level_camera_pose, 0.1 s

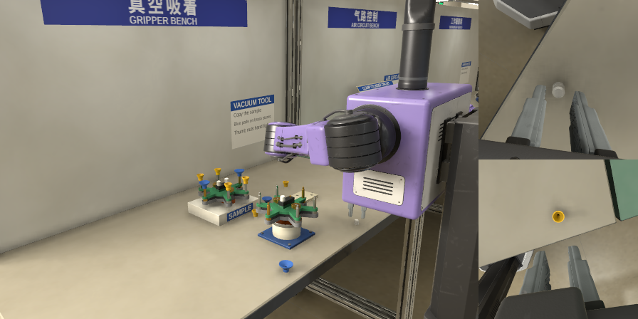R 646 388 1475, 0 100 0, 81 0 58, 24. L 372 544 1174, 1 100 0, -93 1 36, 29. Base. Camera 585, -1 29 96, 100 3 0
R662597619500600500581500558024 L593636543501600500407501536029 B500500500

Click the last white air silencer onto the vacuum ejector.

L593638544
